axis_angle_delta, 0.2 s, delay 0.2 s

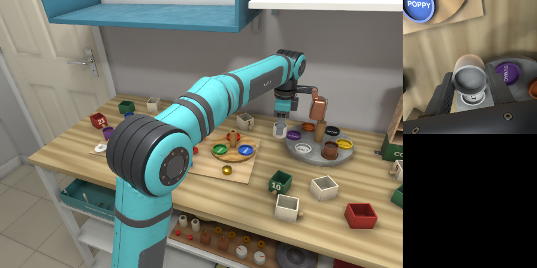R 670 -422 98, 0 0 -100, 97 -24 0, 44. Camera -154 -244 641, 82 10 -57, 8 -100 -6

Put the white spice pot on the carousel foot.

position: -3.2 -7.8 -1.5; rotation: 0.19 0.14 0.97 0.5; gripper: 3.4
